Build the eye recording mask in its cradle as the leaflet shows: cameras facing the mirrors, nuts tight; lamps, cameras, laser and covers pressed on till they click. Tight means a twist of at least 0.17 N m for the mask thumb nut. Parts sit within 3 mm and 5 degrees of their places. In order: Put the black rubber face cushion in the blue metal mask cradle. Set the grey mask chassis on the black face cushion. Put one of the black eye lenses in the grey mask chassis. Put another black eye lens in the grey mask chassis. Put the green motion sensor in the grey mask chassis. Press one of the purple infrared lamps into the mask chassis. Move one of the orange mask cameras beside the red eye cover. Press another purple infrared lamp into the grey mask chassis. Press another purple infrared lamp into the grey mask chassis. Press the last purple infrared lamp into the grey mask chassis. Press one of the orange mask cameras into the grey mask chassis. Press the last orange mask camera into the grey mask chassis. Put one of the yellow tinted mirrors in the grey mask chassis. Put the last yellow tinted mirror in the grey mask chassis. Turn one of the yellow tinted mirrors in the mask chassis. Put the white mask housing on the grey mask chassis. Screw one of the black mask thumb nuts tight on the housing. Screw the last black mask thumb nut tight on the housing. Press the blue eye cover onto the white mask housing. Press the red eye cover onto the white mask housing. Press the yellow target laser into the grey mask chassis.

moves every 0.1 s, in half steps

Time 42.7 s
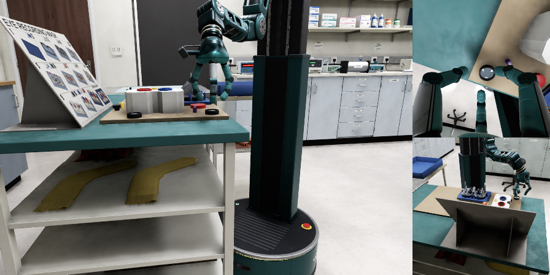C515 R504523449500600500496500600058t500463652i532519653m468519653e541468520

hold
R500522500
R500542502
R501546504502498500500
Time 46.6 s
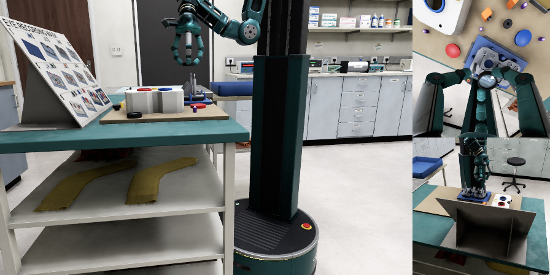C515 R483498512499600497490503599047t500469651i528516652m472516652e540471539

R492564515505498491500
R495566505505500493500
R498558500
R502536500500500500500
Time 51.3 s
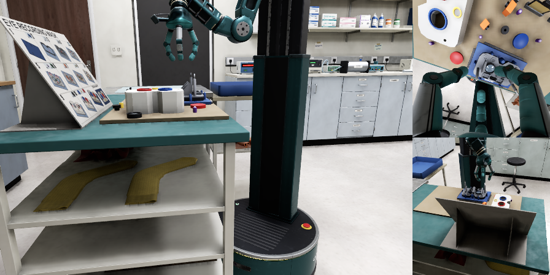C515 R476493504502600500499500600058t500463653i532519653m467519653e530468535

R446500395500510500500
R444500389498510502500
R441498387499510504500
R441498385499510504500
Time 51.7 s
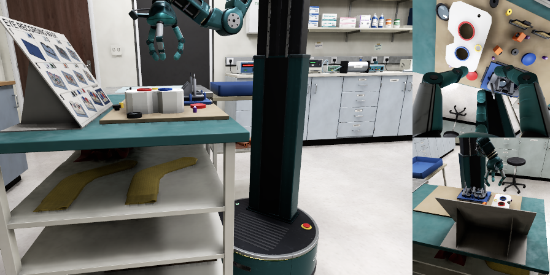C515 R464493481503600501506499600058t500463653i532519653m467519653e519462524

R441500385498510502500
R441500387498510502500
R444500389499508504500
R447500397499508504500
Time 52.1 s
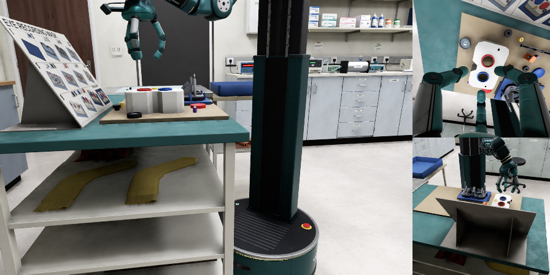C515 R452493457502600501513499599058t500463653i532519653m467519653e507449510

R458500419497506505500
R470500444496506503500
R484500472
R493500491
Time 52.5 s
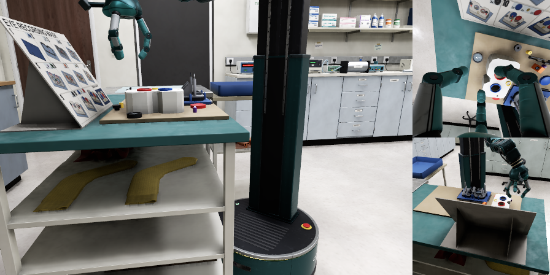C515 R446493444501600500517499599058t500463653i532519653m467519653e501438501

hold
hold
hold
R500508500e502508500
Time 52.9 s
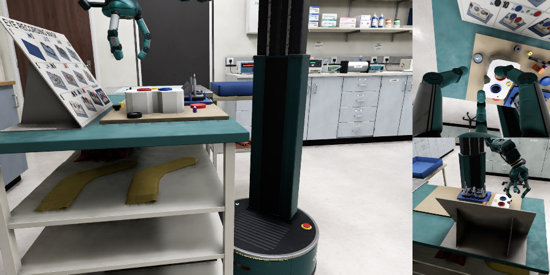C515 R445493444501600500517500599058t500463653i532519653m467519653e501438501

R500520500e502520500
R500536500e500534500
R500548500e500542500
R500552500e500544500
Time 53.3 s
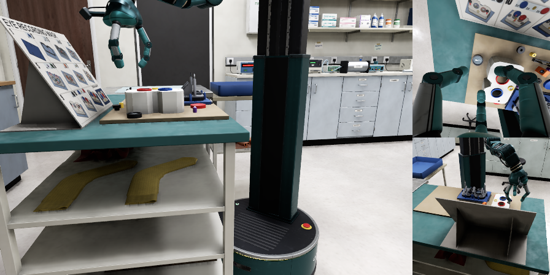C515 R445500445501600500517500599058t500463653i532519653m467519653e501444501

R500550500e500544500
R500544500e500544500
R500544500e500544500
R500542500e500544500
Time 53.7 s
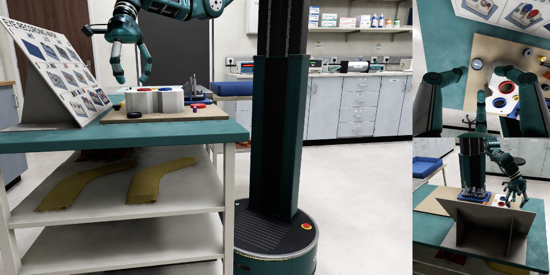C515 R445510444501600500517500599058t500463653i532519653m467519653e501453501

R500542500e500544500
R500542500e500544500
R500542500e500544500
R500538500e500544500
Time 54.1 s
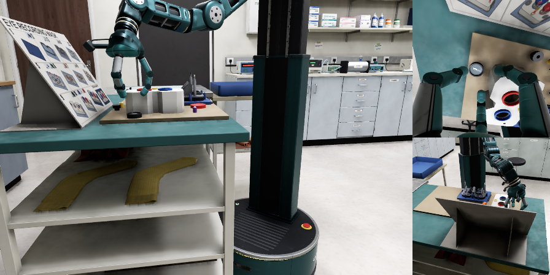C515 R445519444501600500517500599058t500463653i532519653m467519653e501463501

R500528500e500540500
Re500522500
hold
hold
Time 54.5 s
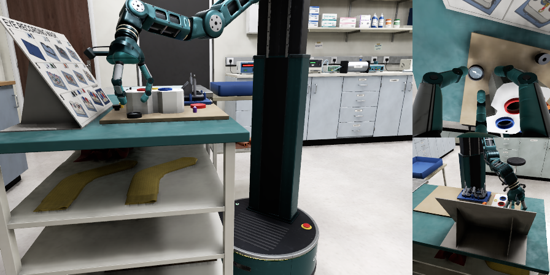C515 R445523444501600500517500599058t500463653i532519653m467519653e501468501

hold
hold
R500524500502500502500
R500546500
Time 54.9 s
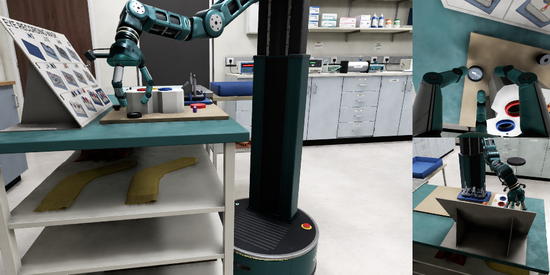C515 R445526445500600501517499599058t500463653i532519653m467519653e501468501

R502548500
R500532500
R500518500
hold
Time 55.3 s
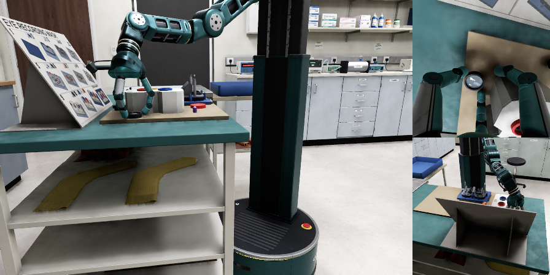C515 R445532445500600501517499599058t500463653i532519653m467519653e501467501

hold
Rt500503500i497498500m503498500
Rt500505500i495497500m505497500
Rt500505500
Rt500505500i495497500m505497500
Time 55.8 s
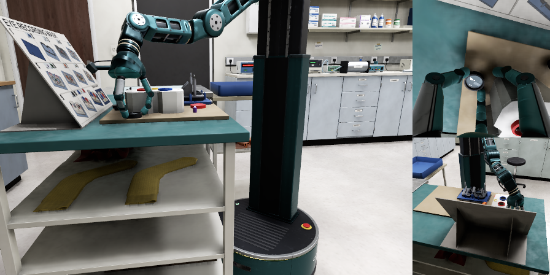C515 R445532445500600501517499599050t500467653i529516653m471517653e501467501

Rt500503499i496498499m504497498
hold
Rt500504499i497498499m505497498
hold
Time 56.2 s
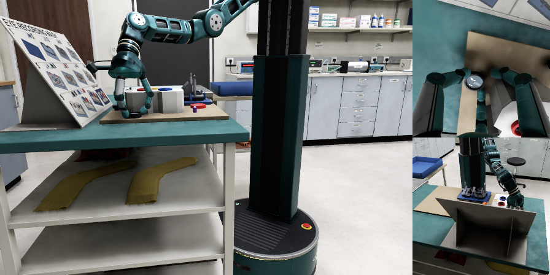C515 R445532445500600501517499599045t500468652i525514652m472516652e501467501

hold
R500476500
R500448500
R500416500
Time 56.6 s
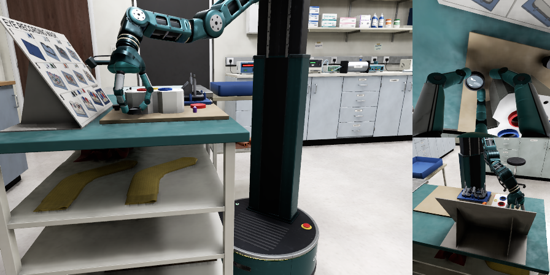C515 R445527444500600500517500599044t500469653i523514652m472516652e502468501

R503400504
R504402512500502500500
R510422527500506498500
R521454560502512498500
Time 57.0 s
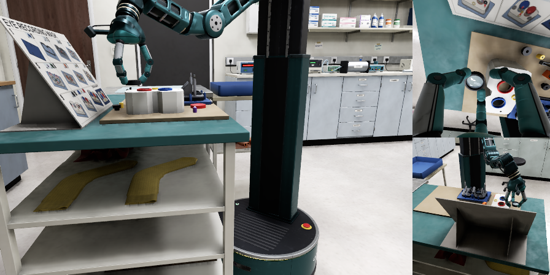C515 R446508447499600500519500598044t500469653i523513652m472516652e501468502

R532482592502520498500
R539498614502524498500
R542500623501526496500
R543502627501528496500
